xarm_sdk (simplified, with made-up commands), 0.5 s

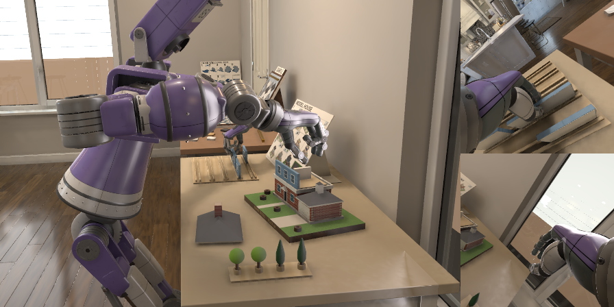R 419 -408 316, 40 15 -91, 85 31 42, 18, tips 15 30 125, 24 63 125, 6 63 125, -10 41 66. L 359 590 50, 0 0 -100, 100 -1 0, 3, tips 15 -38 123, 23 -56 124, 6 -56 125, -10 -40 63. Base. Camera 150 -1354 592, 10 96 -27, 99 -11 -2
right.set_servo_cartesian([419.0, -408.3, 316.3, 155.0, -0.1, 110.2])
right.set_gripper_position(163)
right.move_thumb(15.4, 29.7, 124.5)
right.move_index(23.9, 63.1, 125.0)
right.move_middle(6.0, 63.3, 125.0)
right.move_ring(-10.0, 40.5, 65.8)
left.set_servo_cartesian([358.8, 589.5, 49.9, 179.9, -0.1, 89.6])
left.set_gripper_position(27)
left.move_thumb(15.5, -38.0, 123.1)
left.move_index(23.4, -56.3, 124.1)
left.move_middle(6.2, -55.8, 125.1)
left.move_ring(-9.9, -40.3, 62.9)
base.move(0.0, 0.0, 0.0)

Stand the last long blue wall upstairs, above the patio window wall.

right.set_gripper_position(164)
right.move_thumb(15.4, 29.4, 124.3)
right.move_index(23.9, 62.5, 125.0)
right.move_middle(6.0, 63.2, 124.9)
right.move_ring(-10.0, 40.5, 65.9)
left.set_servo_cartesian([358.9, 589.5, 92.4, 179.9, -0.1, 89.6])
left.set_gripper_position(0)
left.move_thumb(16.3, -49.6, 119.4)
left.move_index(22.4, -52.1, 122.9)
left.move_middle(5.8, -46.5, 121.2)
left.move_ring(-9.9, -41.3, 57.2)
base.move(0.0, 0.1, 0.0)
